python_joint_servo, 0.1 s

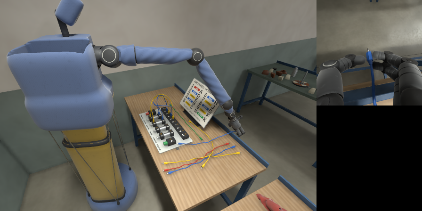R joints -25 92 -84 61 16 -2 -90, -52 -1227 858, -1 -50 -87, -99 -14 9, 15, tips 0 -20 159, 15 17 160, -15 18 160. Torso joints 923. Base. Camera -990 -474 1847, 82 -6 -57, -8 -100 -2
arm.servo_j([-0.445, 1.598, -1.461, 1.071, 0.279, -0.027, -1.563])
arm.gripper.move(0.015)
arm.move_thumb(0.000, -0.020, 0.159)
arm.move_index(0.015, 0.017, 0.160)
arm.move_middle(-0.015, 0.018, 0.160)
torso.move(0.923)
base.move(0.000, 0.000, 0.000)

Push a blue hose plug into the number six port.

arm.gripper.move(0.008)
arm.move_thumb(0.000, -0.017, 0.159)
arm.move_index(0.015, 0.013, 0.160)
arm.move_middle(-0.015, 0.013, 0.160)
